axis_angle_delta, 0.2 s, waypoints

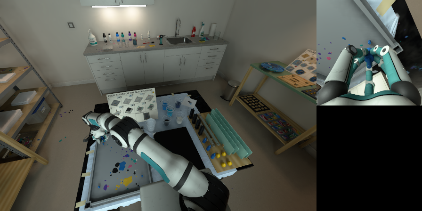R 602 477 71, 0 0 -100, 99 -14 0, 18, tips 0 -17 146, 16 -5 146, 10 14 146, -10 14 146, -16 -5 146. Base. Camera 23 172 914, 70 -16 -70, -23 -97 0

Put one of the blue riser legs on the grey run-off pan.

position: -0.2 0.2 -0.2; rotation: 0.82 -0.57 0.05 0.1; gripper: 0.3; thumb: 0.0 1.3 -0.7; index: -1.8 0.6 -1.1; middle: -1.1 -1.6 -1.1; ring: 1.1 -1.6 -1.1; little: 1.8 0.6 -1.1
